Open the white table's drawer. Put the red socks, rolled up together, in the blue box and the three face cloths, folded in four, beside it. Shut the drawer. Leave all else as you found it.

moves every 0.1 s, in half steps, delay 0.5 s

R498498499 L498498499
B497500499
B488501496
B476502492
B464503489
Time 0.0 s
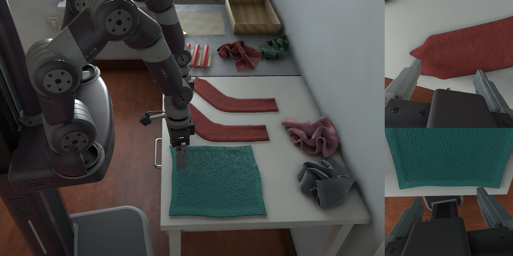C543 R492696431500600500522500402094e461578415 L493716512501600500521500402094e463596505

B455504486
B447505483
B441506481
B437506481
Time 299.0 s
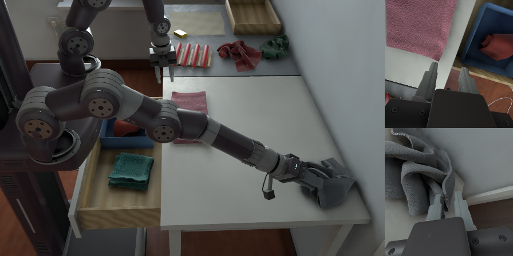C543 R596709416588547492538421452021e483649416 L478698531507600501401507485039e451575522

R504500499
R512502501
R516504502
R514502501
R506500499
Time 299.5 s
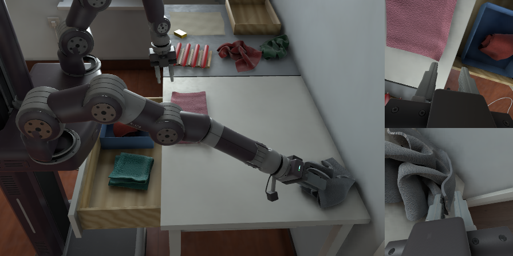C543 R598710416588547492538421452021e485651416 L478698531507600501401507485039e451575522

R500498500500500498489
hold
R496500501
hold
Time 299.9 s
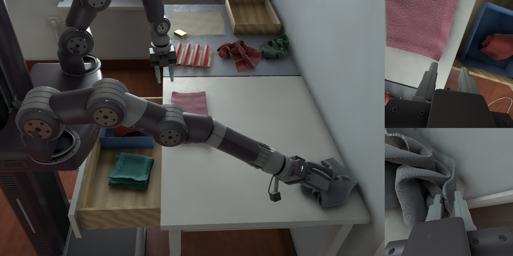C543 R601711416588547492538421452021e488652416 L478698531507600501401507485039e451575522

hold
hold
R496498499500500500490
hold
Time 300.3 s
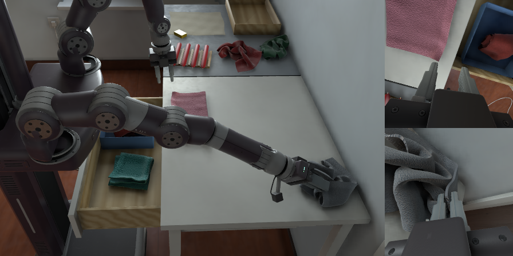C543 R602712416588546492537421452010e488654416 L478697531507600501401507485039e451575522

hold
hold
hold
hold
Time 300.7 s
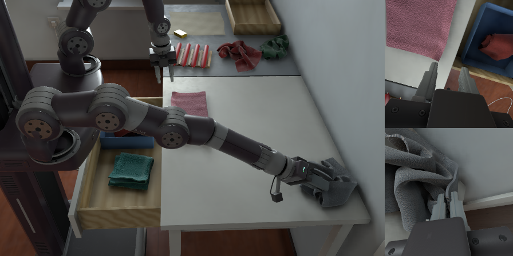C543 R602712417588546492537421452008e488654416 L478698531507600501401507485039e451575522

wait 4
R496496499
hold
hold
hold
R498488500504504499500 L508498494500496498500
R500478502511506498500 L519500490501494494500
R501468502515510499500 L530502485500492490500
R503460505519512498500 L538502480501490488500
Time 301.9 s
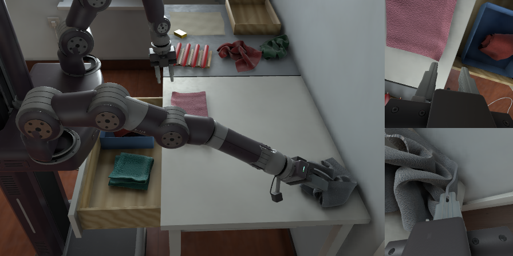C543 R601712416588546492537421452003e488654416 L478698531507600501401507485039e451575522

R501454504523514497500 L540500477501488486500
R501450504526516496500 L543500473502486484503
R499450506526516496500 L544498471500486484500
R497450505525516498500 L544498471500488484500
